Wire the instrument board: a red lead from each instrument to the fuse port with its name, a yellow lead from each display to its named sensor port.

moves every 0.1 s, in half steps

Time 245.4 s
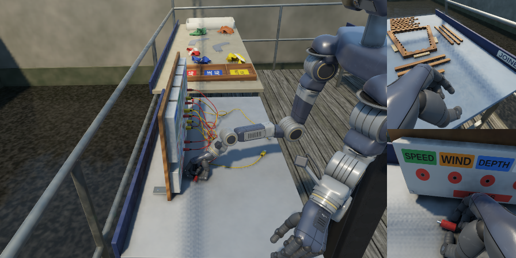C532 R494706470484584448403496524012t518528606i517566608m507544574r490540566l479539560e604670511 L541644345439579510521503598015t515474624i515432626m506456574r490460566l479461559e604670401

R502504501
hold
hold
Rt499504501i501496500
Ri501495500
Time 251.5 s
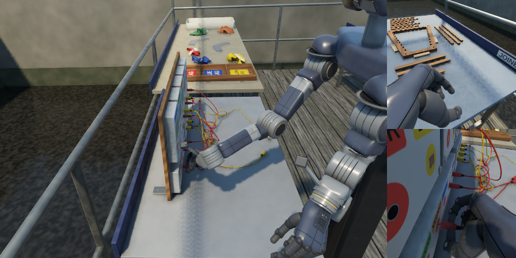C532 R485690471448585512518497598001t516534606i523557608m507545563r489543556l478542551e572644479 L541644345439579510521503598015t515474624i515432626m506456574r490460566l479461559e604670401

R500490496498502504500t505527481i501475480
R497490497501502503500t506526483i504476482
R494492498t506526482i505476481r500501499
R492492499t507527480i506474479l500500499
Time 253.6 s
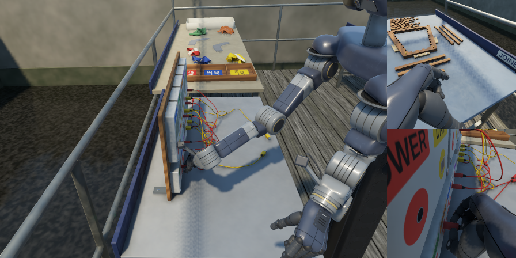C532 R483689470448584514520497598000t513537605i518559608m507545563r490543556l478542551e568637477 L541644345439579510521503598072t515512623i515394624m506456574r490460566l479461559e604670401

R494494499t508523484i506474481r500499501l500500501 L486504518500506500500t500488501i500508501
R499498502t506511493i503486491m500499505r500498503 L469506537500514500500t500484501i500511502
R499496502t505497501i500503498m500498508r500499505l501498505 L452510556500524500500t500486499i500512501
R500490500t504490501i499509499m500500506r500499506l501498508 L442512569498528499500t500490493i500513492
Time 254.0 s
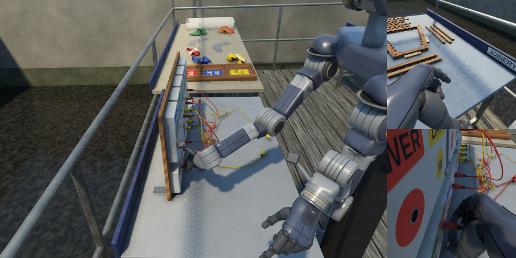C532 R483689470447584513519497598000t514536605i518559607m507543568r490542559l478541553e570640478 L535646352441579516531503595051t516497624i515406626m506456574r490460566l479461559e605671402

R509472499t503489502i498510500m499500506r500499504l501498506 L437512575499530497500t500489485i500511489
R526456500i499508501m499500505r500500502l500499504 L436512579501532498500t500490485i501511484
R553450503t500497500i499502501r500500502 L440512583500532500500t501489489i501510489
R577448507500496500500t500500499i500499500m500500501r500500502 L446510586499530502500t501488495i501510494
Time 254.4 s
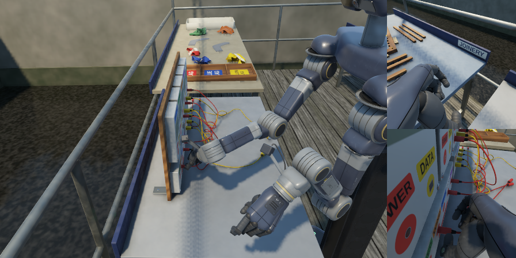C532 R488681469447584513519497598016t517525607i517569608m506543574r490541563l478539559e574646480 L521649370447580529552503585029t516484608i516423609m506456574r490460566l479461559e604670403

R580450521500488500500r500500502 L456510583500528500500t501493498i501510498
R573450538500480500500r500500501 L465510583498526499500i501505500
R564450554501472503500r500499501e550556565 L471510588498526499500t501495500i501505500
R559446565501466503500 L476510596500526500500t500499499i501505498m500500499r500500499l500500499
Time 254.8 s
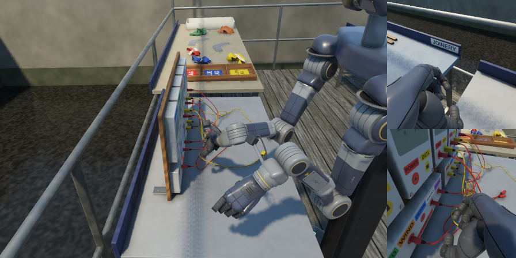C532 R504669476445583504504498600015t517526606i517568608m506543574r490541565l478539560e586660491 L512652388455580539568503573017t517475606i517432608m506456574r490460566l479461559e604670404

R550448580501464503500 L485508602500524500500t500501500i500502500m500501500r499500500l499500500
R539454593501464503500 L496510605500522500500t500499500m500500501r500500501l500500501
R528460601501466503500 L503510606500522500500t500494498i501506498m500500499r500500499l500500499
R519466608501468503500 L503508606500522500500t500498500i500500501m500499500r501500500l501500500
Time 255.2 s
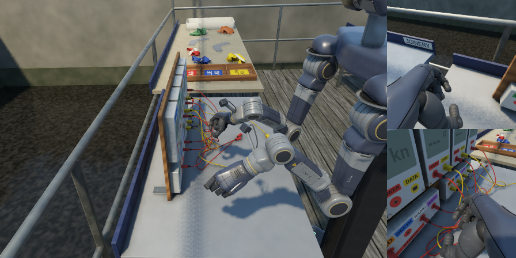C532 R512659495444582489477498597014t517526606i517568608m506543574r490540566l478539560e599668504 L510654412463581546580503560012t517473606i518435607m506457574r490460566l479461559e606671406

R514474610499470502500 L503508606500522500500t501495498i501505498m500500499r500500499l500500499
R511478611499472502500 L503508604500522500500t500501501i499497501m500500501r500500501l500500501
R516480611501474503500 L505508605500522500500
R520484611501476503500 L505508605500522500500
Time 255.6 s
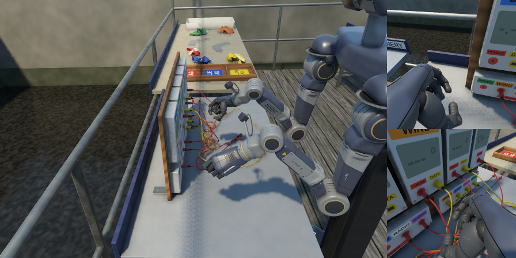C532 R515654519447582477457498590014t517526606i517568608m506543574r490540566l478539560e608670510 L511657435471581551589503545010t517471606i518435607m506457574r490460566l478461560e605671407

R525484609501476503500 L507506605500522500500t500501501
R531486607501478503500 L510508604500524500500
R533488606499480502500 L512508603497524501500
R536490605499480502500 L516506605500526500500
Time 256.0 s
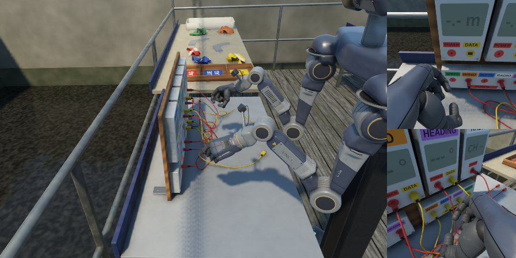C532 R521652542450581468443497582014t517526606i517568608m506543574r490540566l478539560e608670514 L513659458481582554596504529012t517472607i517434608m506456574r490460566l478461560e601670409

R538490603500480500500 L519506604500526500500
R542490601500480500500 L521506603500528500500
R553488595499476502500 L524506602500528500500
R566488585499474502500 L525506600500530500500
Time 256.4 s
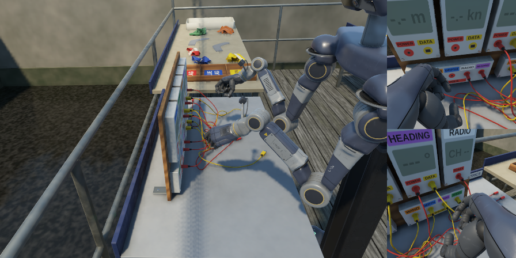C532 R531650564456580460430497572014t517526606i517568608m506543574r490540566l478539560e600667523 L518660482492582557600503509012t517472607i517434608m506456574r490460566l478461560e596668414

R579486569499472502500 L527508599499530502500
R593484546499468502500 L529510600499530502500
R595486523500470500500e511486555 L529512589500528500500
R578488505502476501500e548496546 L526514567500524500500
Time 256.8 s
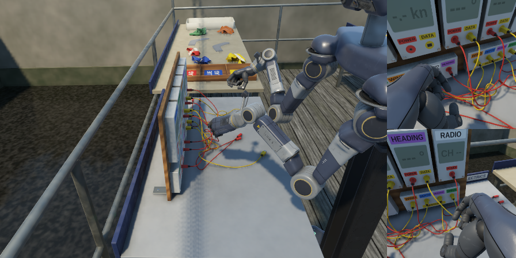C532 R550647576465579450416497555014t517526606i517568608m506543574r490540566l478539560e599663536 L524663503505583556599503486012t517472607i517434608m506456574r490460566l478461560e590665419

R565488495500480500500e580504543 L523516553500520500500
R564490493498482499500e592502539 L524518551500520500500
R567492492497482501500e597498533 L531528565500526500500
R564492493497484501500e591492526 L539540577499532502500
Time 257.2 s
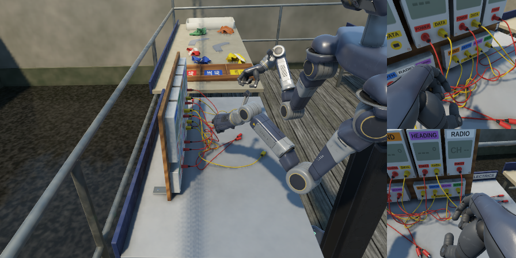C532 R564645574472579446409496542014t517526606i517568608m506543574r490540566l478539560e617663544 L530668517515583554595503469012t517472607i517434608m506456574r490460566l478461560e587663423

R542494494498490499500e556492515 L544548580499536502500
R517498496500496500500e519496506 L546554576500536500500
L545558572500534500500
L547560568499532502500
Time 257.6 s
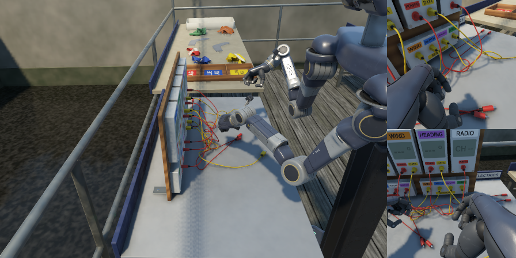C532 R569645574475579444407497537014t517526606i517568608m506543574r490540566l478539560e625662546 L540680534528584547583503445012t517472607i517434608m506456574r490460566l478461560e584659428

L545560563501528503500
L542556555502522501500
L534548538502512501500
L524538521
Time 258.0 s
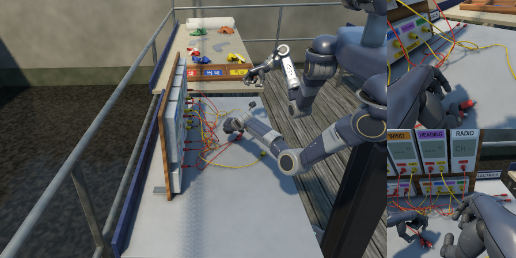C532 R569645574474579444407497538014t517526606i517568608m506543574r490540566l478539560e625662546 L548692546535584542573503432012t517472607i517434608m506456574r490460566l478461560e583656435

L512522507500500500500
hold
hold
R501498498
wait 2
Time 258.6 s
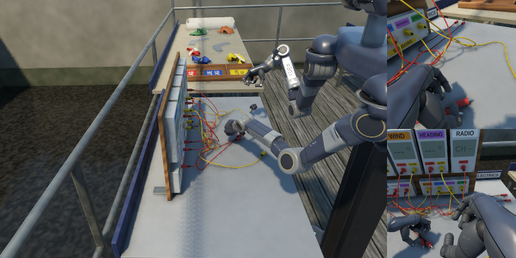C532 R569645574474579444407497538014t517526606i517568608m506543574r490540566l478539560e625662546 L550695547535584542573503432012t517472607i517434608m506456574r490460566l478461560e584656436

R503498497
R502498494 L503496497
hold
hold
hold
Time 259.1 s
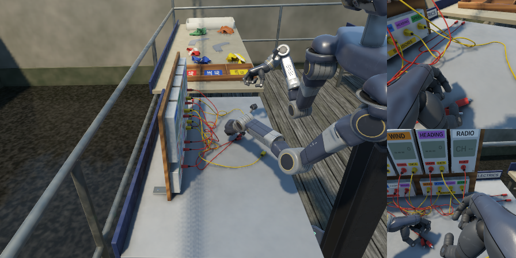C532 R569644573474579444407497538014t517526606i517568608m506543574r490540566l478539560e625663546 L550695547535584542573503432012t517472607i517434608m506456574r490460566l478461560e584656436

L511512511503502499500
L521522527506502496500
L524524530506502496500
L520524524503502497500
